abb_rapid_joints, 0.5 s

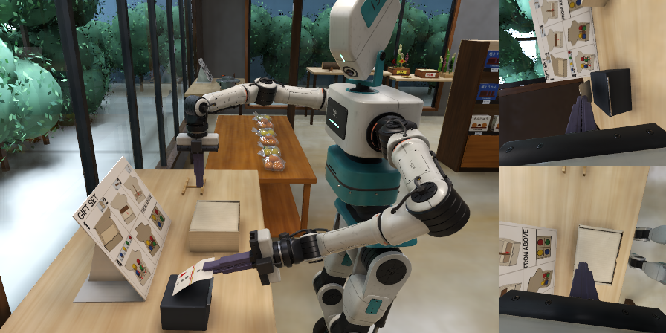R joints 99 -3 -104 43 -72 87 -42, 583 -12 202, -1 0 -100, -100 8 1, 0. L joints 71 80 -115 116 -46 -42 39, 544 365 140, 96 -9 -26, -26 2 -97, 0. Torso joints 400. Base. Camera 508 1104 703, -8 -93 -37, -100 8 1
T_ROB_R: MoveAbsJ [99.5,-2.7,-104.4,42.8,-72.3,87.2,-41.8], vmax, fine, tool0;
T_ROB_R: g_MoveTo 0.0;
T_ROB_L: MoveAbsJ [71.5,79.7,-115.2,115.7,-46.0,-41.8,38.7], vmax, fine, tool0;
T_ROB_L: g_MoveTo 0.1;
Set_torso [399.7];
Set_base [0.0,0.0,0.0];

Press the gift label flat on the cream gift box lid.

T_ROB_R: MoveAbsJ [99.4,-2.7,-104.5,43.0,-72.4,87.0,-41.7], vmax, fine, tool0;
T_ROB_L: MoveAbsJ [75.6,69.4,-113.1,121.6,-29.1,-50.3,23.4], vmax, fine, tool0;
T_ROB_L: g_MoveTo 0.0;
Set_torso [401.2];
